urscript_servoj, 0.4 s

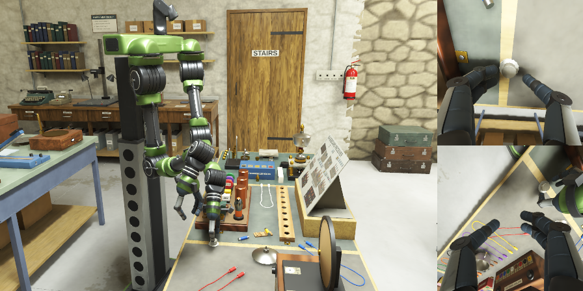R joints 28 -1 121 -42 -112 -109, 360 -445 207, 2 2 -100, 47 88 2, 35, tips 0 -26 145, 12 25 147, -12 25 147. L joints -57 29 52 19 -45 149, 400 -309 50, 0 0 -100, 21 -98 0, 42, tips 0 30 146, 12 -29 147, -12 -29 146. Torso joints 729. Base. Camera 845 -1455 801, -33 90 -29, 94 34 -1
servoj([0.4902, -0.0170, 2.1092, -0.7409, -1.9604, -1.9094]) # right
rq_move(185) # right
set_thumb([0.000, -0.026, 0.145]) # right
set_index([0.012, 0.025, 0.147]) # right
set_middle([-0.012, 0.025, 0.147]) # right
servoj([-0.9868, 0.5147, 0.9019, 0.3362, -0.7788, 2.6083]) # left
rq_move(170) # left
set_thumb([0.000, 0.030, 0.146]) # left
set_index([0.012, -0.029, 0.147]) # left
set_middle([-0.012, -0.029, 0.146]) # left
set_torso([0.729])
set_base([0.000, 0.000, 0.0000])

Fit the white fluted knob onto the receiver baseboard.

rq_move(184) # right
set_thumb([0.000, -0.027, 0.145]) # right
set_index([0.012, 0.025, 0.146]) # right
servoj([-0.9870, 0.5287, 0.8333, 0.3555, -0.7277, 2.5818]) # left
rq_move(180) # left
set_thumb([0.000, 0.026, 0.146]) # left
set_index([0.012, -0.024, 0.147]) # left
set_middle([-0.012, -0.025, 0.146]) # left
set_base([0.000, 0.000, 0.0002])
